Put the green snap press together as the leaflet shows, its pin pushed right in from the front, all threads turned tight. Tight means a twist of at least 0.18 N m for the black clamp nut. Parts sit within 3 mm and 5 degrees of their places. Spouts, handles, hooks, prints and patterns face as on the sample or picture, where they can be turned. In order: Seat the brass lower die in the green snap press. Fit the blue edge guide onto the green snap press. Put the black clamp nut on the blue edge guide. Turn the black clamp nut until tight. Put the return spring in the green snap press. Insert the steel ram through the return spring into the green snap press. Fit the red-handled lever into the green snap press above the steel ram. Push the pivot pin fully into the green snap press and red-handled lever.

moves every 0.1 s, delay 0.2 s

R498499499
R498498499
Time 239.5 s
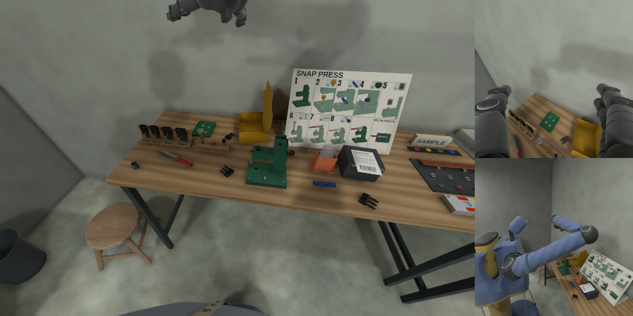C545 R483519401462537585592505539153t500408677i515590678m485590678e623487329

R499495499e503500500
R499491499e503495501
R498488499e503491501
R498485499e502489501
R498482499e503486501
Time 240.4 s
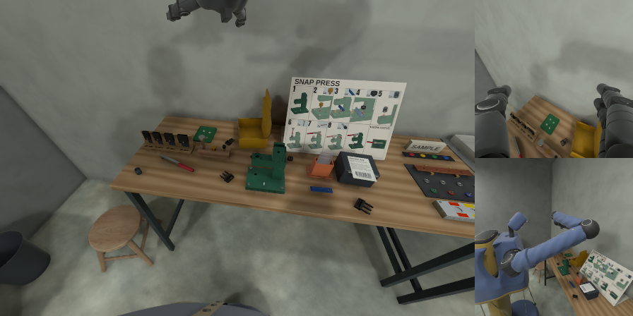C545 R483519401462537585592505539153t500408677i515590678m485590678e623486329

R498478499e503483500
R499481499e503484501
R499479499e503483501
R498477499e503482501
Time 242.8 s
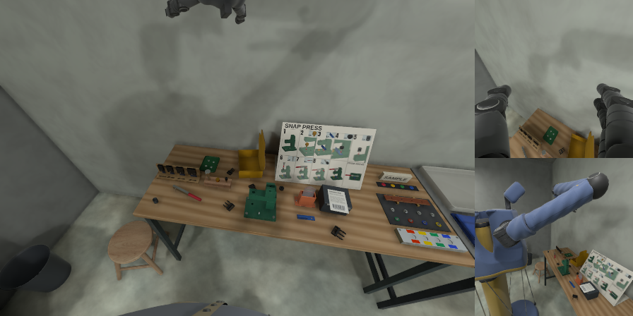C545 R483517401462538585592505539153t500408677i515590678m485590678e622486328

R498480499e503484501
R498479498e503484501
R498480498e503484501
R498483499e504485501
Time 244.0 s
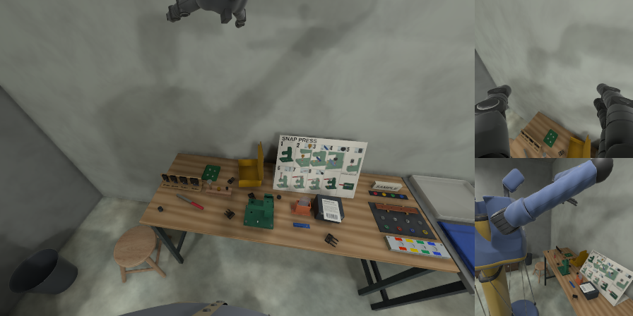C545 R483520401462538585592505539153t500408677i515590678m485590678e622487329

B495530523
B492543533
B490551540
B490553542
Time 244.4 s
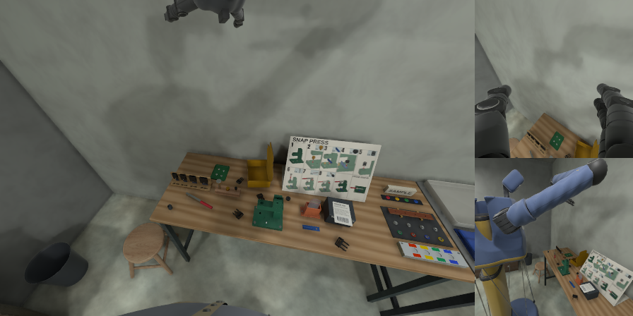C545 R481519401462537584592506539153t500408677i515590678m485590678e622487328

B491551540
B492544534
B494531525
B497516513
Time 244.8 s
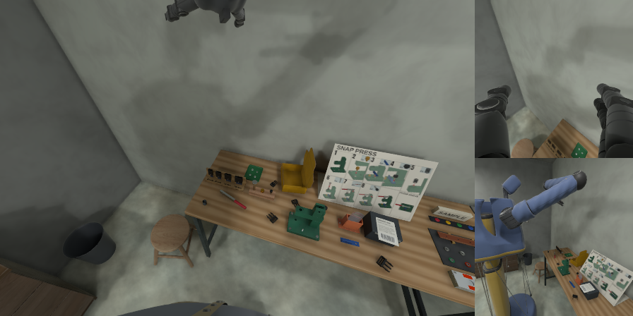C545 R483520400462538585592505539153t500408677i515590678m485590678e628486326

hold
hold
hold
hold
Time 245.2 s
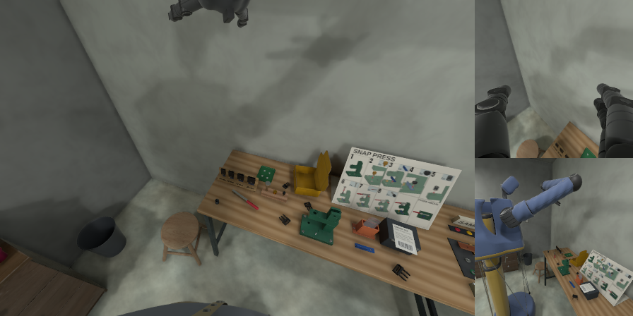C545 R484519401462538585592505539153t500408677i515590678m485590678e624487328

hold
hold
hold
hold
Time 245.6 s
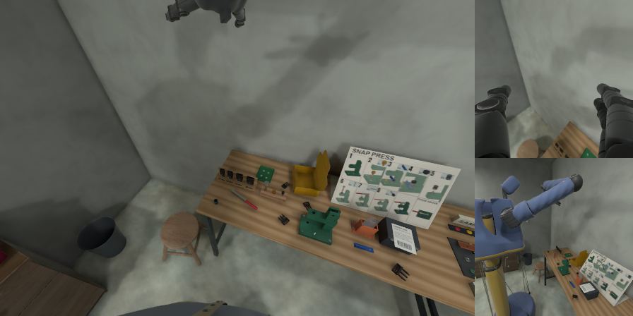C545 R482520401462538585592505539153t500408677i515590678m485590678e622487329

hold
R499500499t500501500i500499500m500499500
R500503499t500509500i500491500m500491500
R502508498t500512500i500488500m500488500
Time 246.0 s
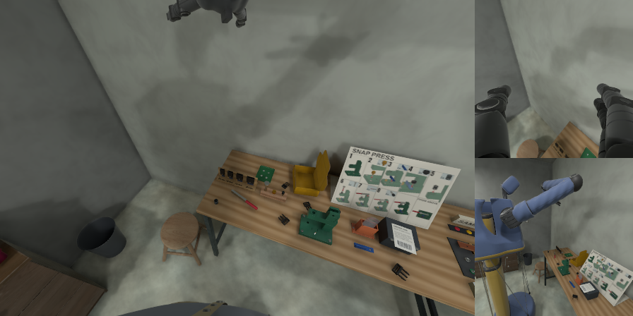C545 R483519401462537585592505539153t500408677i515590678m485590678e622487329

R507516497498501501500t500511500i500489500m500489500
R512524497496502503500t500509499i500490499m500490499
R517531498493504505500t500507500i500489500m500489500
R520537498489506508500t500506500i500489500m500489500
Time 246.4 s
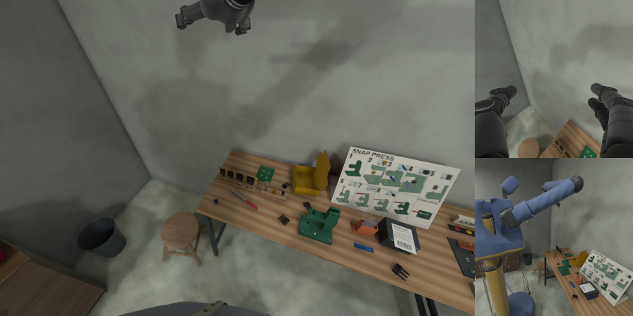C545 R486525400462539584592507538135t500420677i515578679m485578679e625490329

R520541498485509510500t500506500i500488500m500488500
R520544498481511512500t500507500i500489500m500489500e514521502
R519545497479513513500t500507500i500489500m500489500e514518500
R520545497479514513500t500508500i500489500m500489500e513506493
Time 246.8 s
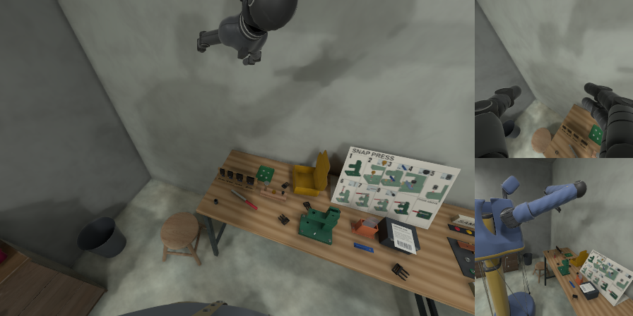C545 R494541400465548581593523527116t500427677i515566678m485566678e631499330

R520546498480515512500t500508500i500488500m500488500e512506494
R520545497480516511500t500509500i500488500m500488500e511516500
R521546498481516509500t500509500i500488500m500488500
R521548499482516508500t500509500i500488500m500488500e510524504
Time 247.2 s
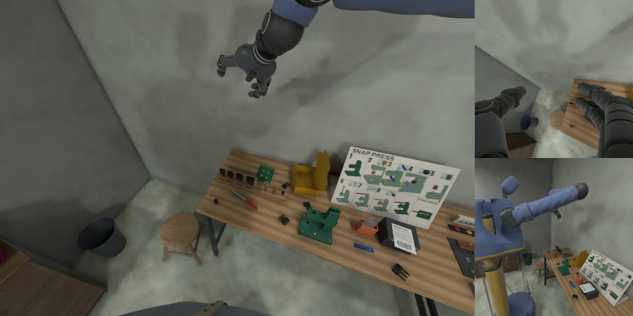C545 R505565399470567568588547492091t500438677i515551678m485551678e636503329

R520548499483517508500t500509500i500488500m500488500e508510499
R520547498483517507500t500510500i500488500m500488500e507508498
R520546497484517506500t500511500i500487500m500487500e506518502
R520547498484518505500t500512500i500488500m500488500
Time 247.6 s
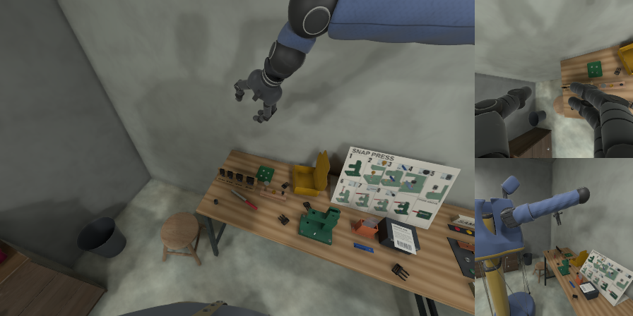C545 R514585399476579557576552461070t500447677i515539678m485539678e639510330

R520547499485519504500t500512500i500494500m500494500
R520548499485520504500t500513500i500495500m500495500e502524507
R520548498485520503500t500513500e498508504
R520547498486520502500t500503499i500497499m500497499e496508505
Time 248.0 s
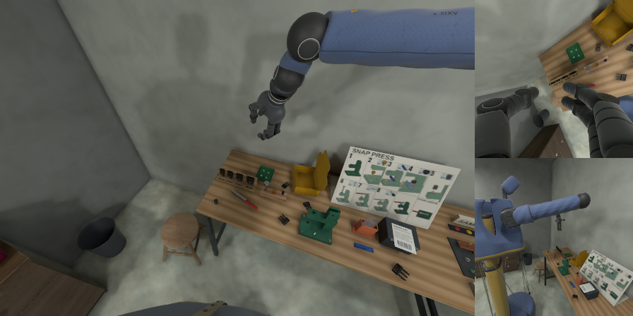C545 R525609398483590540553542427041t500462677i515526678m485526678e641519332

R519546498486521501500t500511496i500490497m500490497
R519548498486522500500t500503499i500499499m500499499e492525512
R519549499486523498500t500512497i500494498m500494498e488513512
R518548499487523498500t500515496i500491497m500491497e486511512
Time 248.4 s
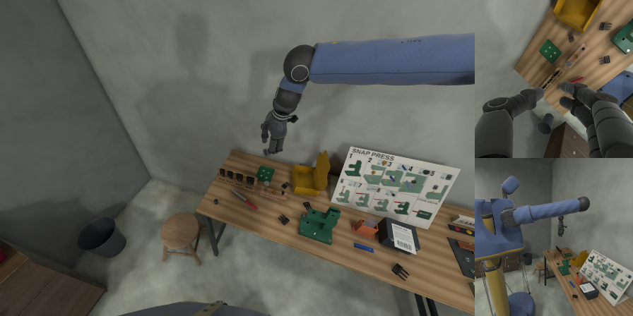C545 R533628398489596525529527408029t500471676i515522678m485522677e640526335

R518547499489520497500t500498501i500502501m500502501e487510511
R518548498491517497500t500494503i500507502m500507502e489513510
R517547498494512498500e494522508
R516545498496508498500e500527505
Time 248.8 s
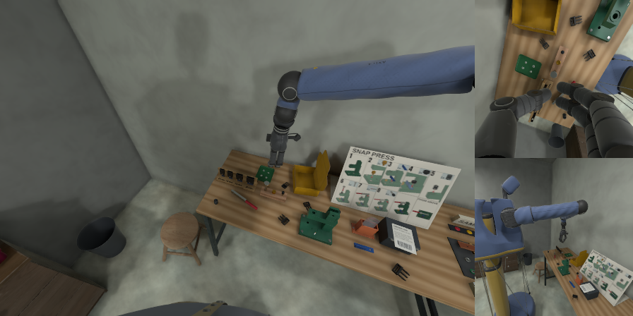C545 R544654397498600505493505400012t500481674i515516676m485516676e634531340

R513538498498504499500e501524503
R509530498
R505521498
R502512499
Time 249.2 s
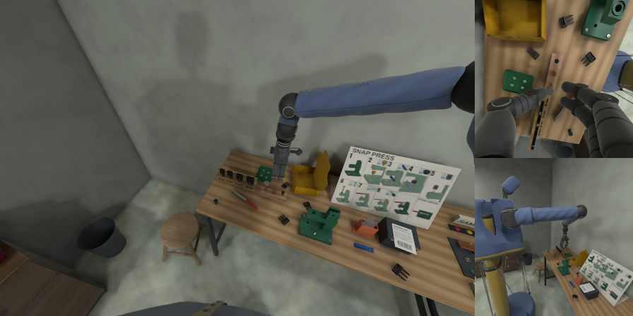C545 R550673396500600499482499402026t500475677i515523678m485523678e632540342

R500505499
hold
R499498499500501500500
hold
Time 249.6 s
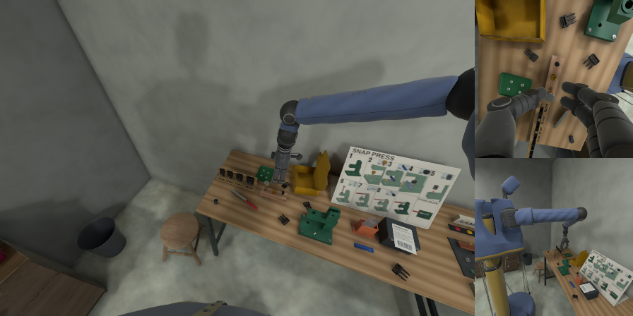C545 R552678396500600500483500402026t500475677i515523678m485523678e633545343

hold
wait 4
R497498499
R497497499
hold
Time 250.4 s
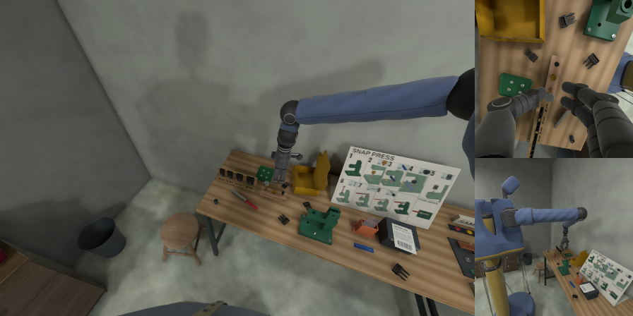C545 R552678396500600500482500402026t500475677i515523678m485523678e633545343

hold
R499503499
R498508500
R498513501
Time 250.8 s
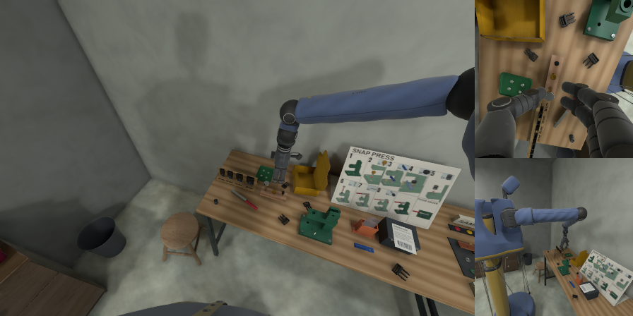C545 R552678396500600500482500402026t500475677i515523678m485523678e633545343

R498517501
R499523500
R499527500501499500500
R499527500
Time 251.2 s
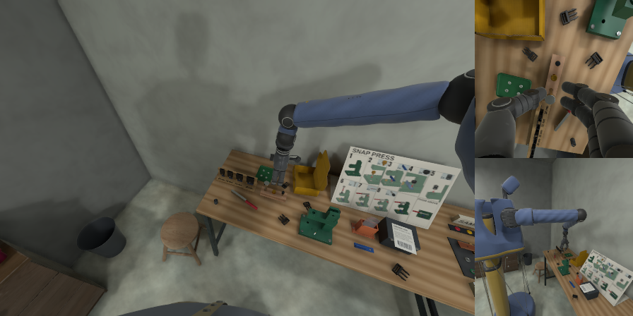C545 R551682397500600500482500402026t500475677i515523678m485523678e632549344

R499525499e495516504
R499520499
R498516499
R499511499
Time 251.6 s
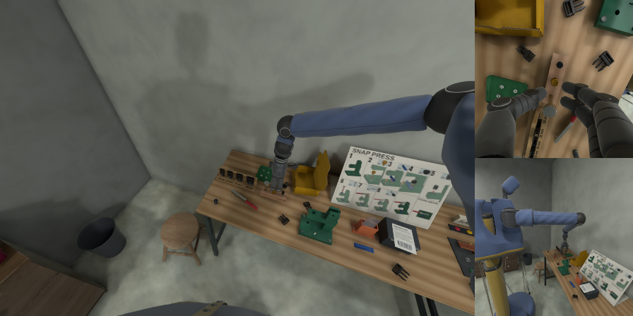C545 R551695397500600500483500402026t500475677i515523678m485523678e630556345

R499506499
R499502499
hold
hold
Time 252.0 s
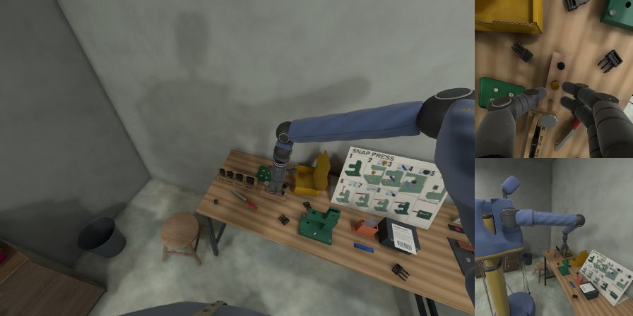C545 R551702397500600500483500402026t500475677i515523678m485523678e629560345

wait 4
R499502499
R500505499
R500509499
R500512500500501499500
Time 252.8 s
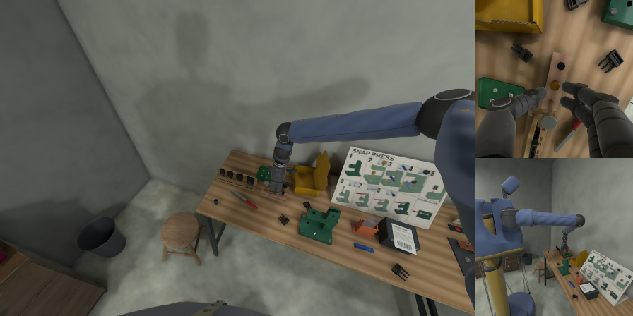C545 R551703397500600500483500402026t500475677i515523678m485523678e629561345

R500513500
R499511499
R499507499
R499504499
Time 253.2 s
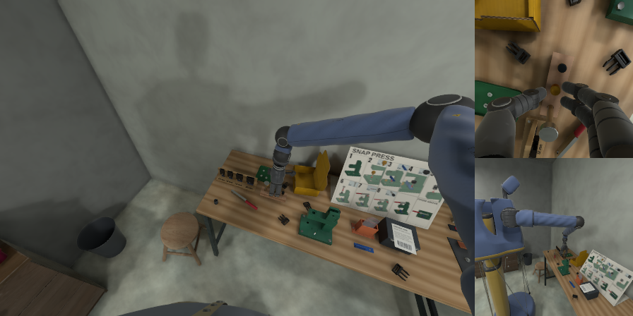C545 R552708397501600500482500402026t500475677i515523678m485523678e627565346

hold
Rm500500501
Ri500501501
hold
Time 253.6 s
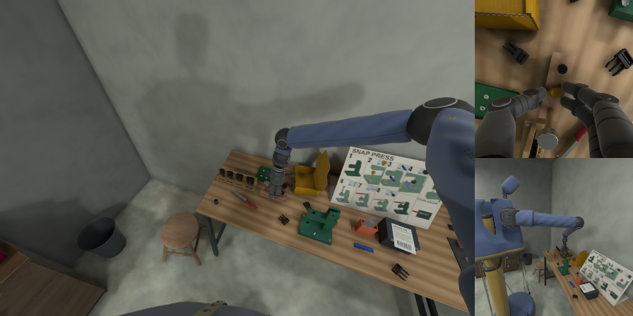C545 R552710397500600500482500402026t500475677i515523677m485523677e627566346

R499502499501500500500t500504500i500498501m500498501
R499501499t500505500i500497501m500497501
R500500499t500505500i500497501m500497501
Rt500505500i500496500m500496500
Rt500505500i500495500m500495500
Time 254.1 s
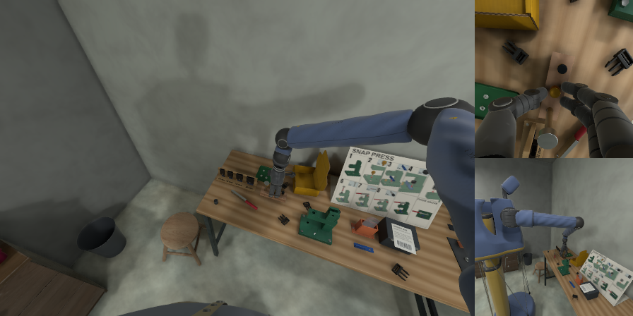C545 R552710397500600499482499402024t500477677i515522678m485522677e628566346

R499501500t500505500i500495500m500495500
Rt500500499i500495500m500495500
Rt500499499i500499500m500495500
Rm500495500
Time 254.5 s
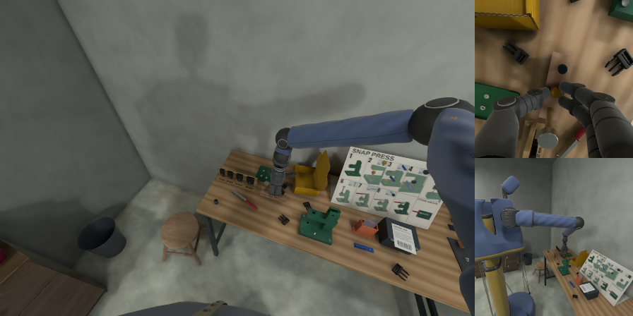C545 R552710397500600500482500402015t500482677i515519678m485519678e628566346

Ri500501500m500495500
Rm500495500
Rm500495500
Ri500499500m500499500
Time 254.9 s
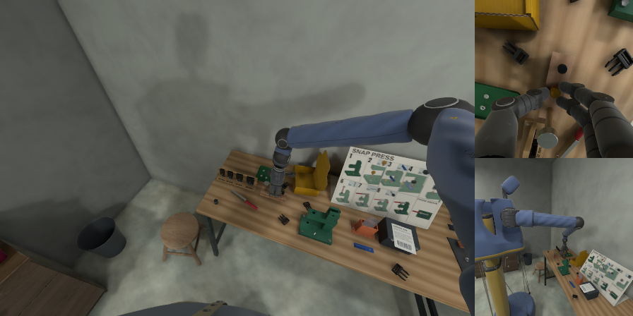C545 R552710397500600500482500402013t500481676i515518678m485514678e628566346

Rt500503499i500497499m500499499
Rt500505499i500496499m500499499
hold
Rm500498499
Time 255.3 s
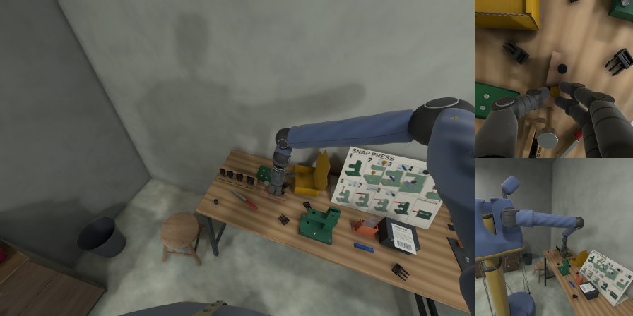C545 R552710397500600500482500402012t500481676i515518678m485512678e628566346

Rm500497499
R499497499
R499494499
R499487499
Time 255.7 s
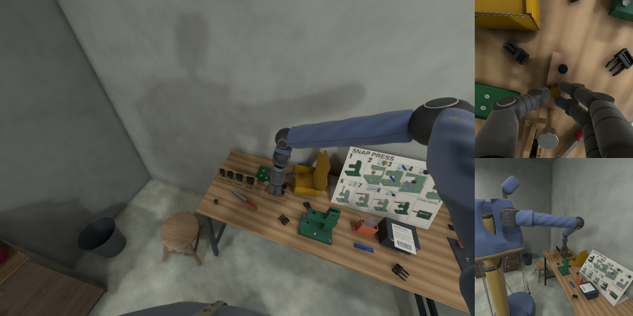C545 R552710397500600500482500402010t500482676i515517678m485512677e628566346

R499482499
R499484499i500495499m500499500e501491500
R499489499e499492501
R499493500
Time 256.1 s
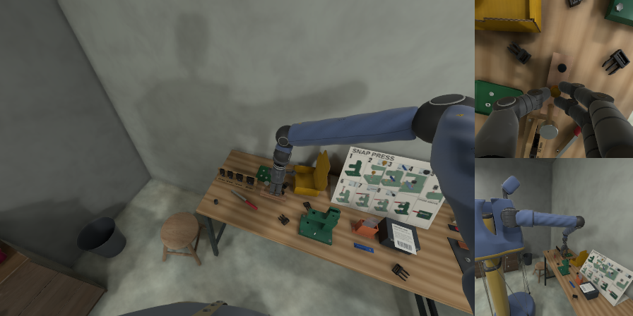C545 R552706397500600500482500402010t500482676i515517678m485511677e629563345

hold
Rt500504499m500498500
hold
hold
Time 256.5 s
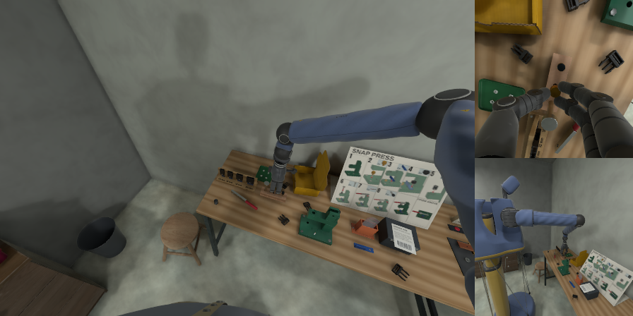C545 R552703397500600500482500402009t500482676i515517678m485511677e629561346

R498498498500503500500
R498497497500507500500t500505498i500495498
R499496496501512500500
R499496494502517500500
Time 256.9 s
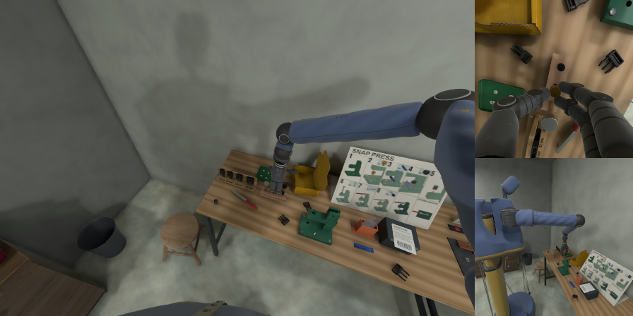C545 R552703397500600500480500402009t500482677i515517678m485511678e629561345

R499495491503522501500
R499494488505526501500
R499494484506529501500e517507489
R499495481507530502500
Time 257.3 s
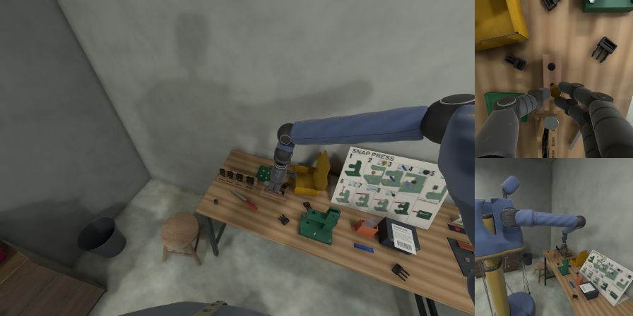C545 R552702395500600503456502410009t500483676i515517678m485511678e633563343

R499495479508530503500
R500496477508529504500
R501497476507529505500
R502498476506530506500e517510485
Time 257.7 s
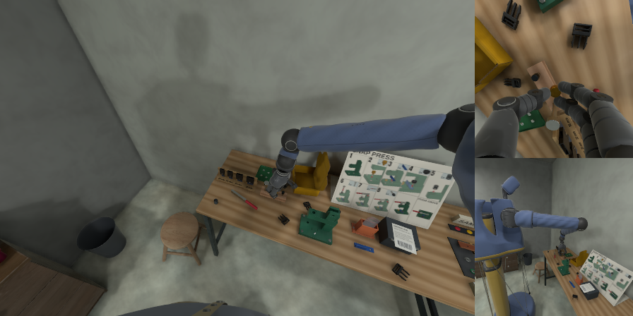C545 R552699387500599514421508440009t500483676i515517678m485511678e641566338

R502498476505530506500
R503498476503530506500
R504500476501530507500
R505500478501530508500
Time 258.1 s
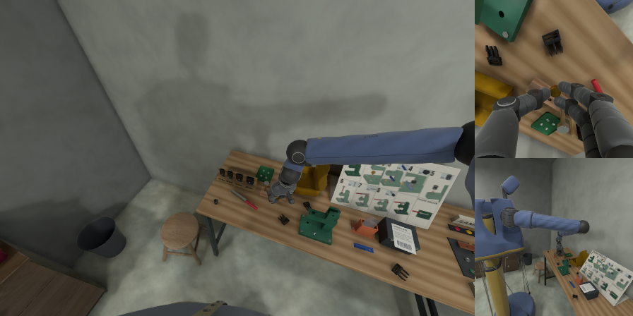C545 R553699377500597523402504482009t500483676i515517678m485511678e648571332

R507500480501530507500e514509486
R508500481500530507500e512507487
R508501483499530508500e512508485
R509502485499530507500e514508485
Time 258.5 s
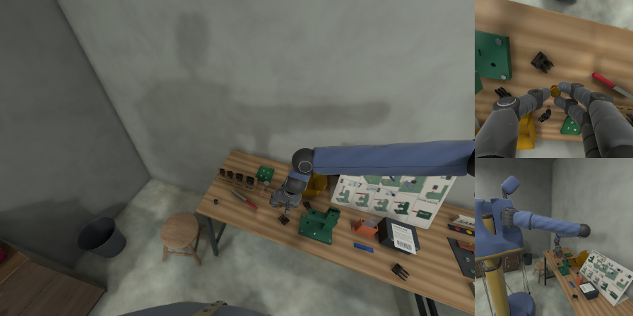C545 R556699368500597525404493528009t500483676i515517678m485511678e654576326

R510502487497530507500e512506486
R511502489496530506500
R511502493495530505500
R511503494493530505500
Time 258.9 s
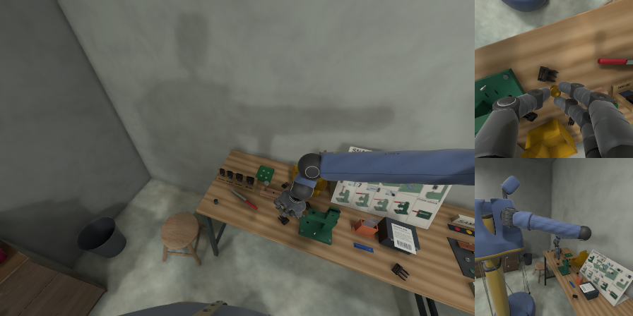C545 R561700361500598522429485569009t500483676i515517678m485511678e659579320

R512503496492530504500
R512503498492530504500e506502493
R512504499493530503500e505502494
R512504500495529502500e505504493
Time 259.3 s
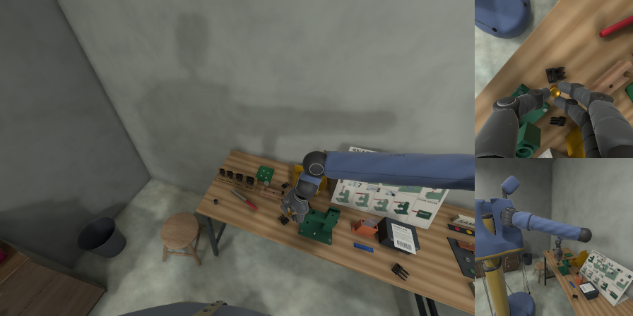C545 R566702359501599512469489594009t500483676i515517678m485511678e662582317

R512504500496527501500
R514505498497524501500
R517505496498518500500
R518504494499513500500
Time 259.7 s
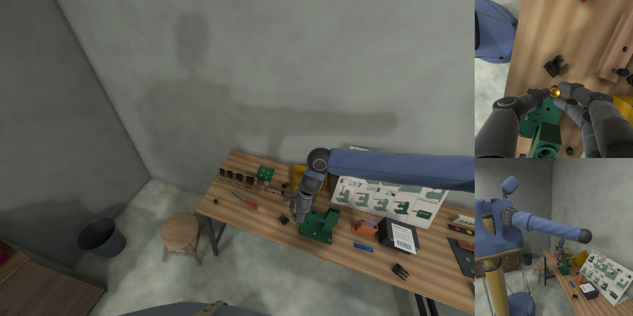C545 R572704359500600503513497599009t500483676i515517678m485511678e664583314

R518503493500508500500
R519503492500504500500
R516502493e512497485
R513501494
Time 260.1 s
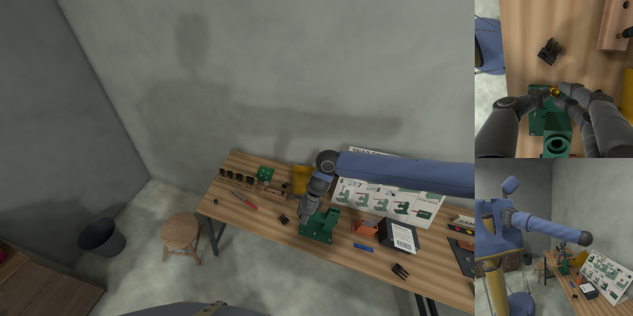C545 R580707357500600500534500594009t500483676i515517678m485511678e669585308

R508499496
R504499497
R501499498
hold
